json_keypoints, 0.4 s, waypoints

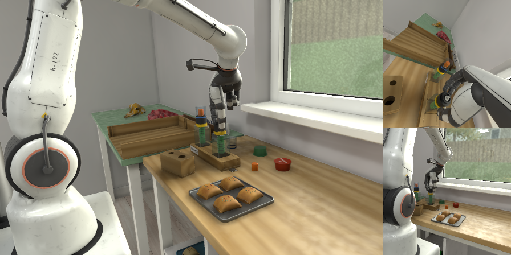R 583 220 974, 1 -1 -100, 39 92 0, 49, tips 21 32 177, 33 102 178, 9 101 178, -14 57 93, -30 56 84. Base. Camera 128 -556 1192, 39 88 -25, 90 -42 -7
{"arm": {"points": [581.8, 221.2, 1093.5, 569.6, 188.5, 973.7, 596.6, 251.6, 973.4], "thumb": [21.3, 31.5, 176.5], "index": [33.4, 101.6, 178.4], "middle": [9.1, 101.1, 178.4], "ring": [-13.7, 57.1, 93.4], "little": [-30.0, 55.6, 84.5]}, "base": [0.0, 0.0, 0.000]}

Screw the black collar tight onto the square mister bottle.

{"arm": {"points": [584.4, 221.7, 1092.6, 593.9, 188.3, 972.8, 574.9, 253.5, 972.3], "thumb": [21.2, 32.2, 176.5], "index": [34.4, 101.9, 178.4], "ring": [-13.8, 56.5, 93.4], "little": [-30.6, 55.8, 84.4]}, "base": [-0.2, -0.1, 0.000]}
